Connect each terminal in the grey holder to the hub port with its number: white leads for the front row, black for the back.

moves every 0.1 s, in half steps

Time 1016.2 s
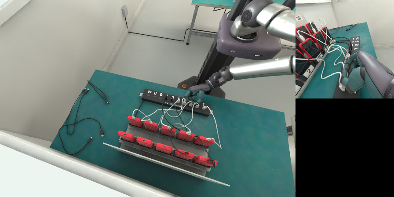C563 R549675328471564429408500538000t520540604i520554605m506543571r490540563l479539557e642582323

R500508500t498503499m500500497
R499502502i499499501m500500497r500500497l500500498
R499492504t497501500l500500498
R504484518500500500500t497500501i499501502m499500500r500501500l501500500
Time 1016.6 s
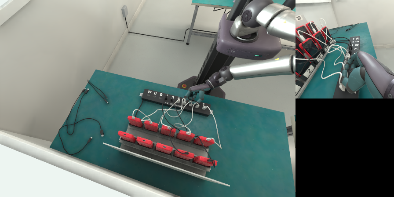C563 R549675328471564429408500538000t519540605i519553605m507543567r490540560l479540554e642582323

R511476533t498496501i499505502m500500502r500500502l500499503
R516464552t499494501i499507502r500501505
R521458560m500500502
R517466547m500500502l500500502
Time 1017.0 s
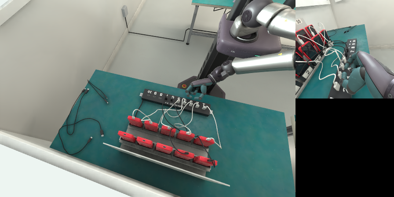C563 R551670335471564429408500538003t518534606i518560608m506543570r490541564l479539557e642579324

R510478530m500500502r500500502e509490504
Rm500500502l500500502e510500503
Rm500500502r500499501
Rm500500502
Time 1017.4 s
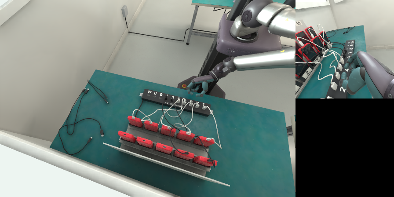C563 R552668337471564429408500538003t518533606i518561608m506543572r490541566l478539559e643577324

Rm500500502
R502500501t500502500i500498500
R517508487t500504498i500495498r500500499
R533516472t500503500i500497500r499500500
R537520453t500504498i501495497m500500499r500500499l501500499
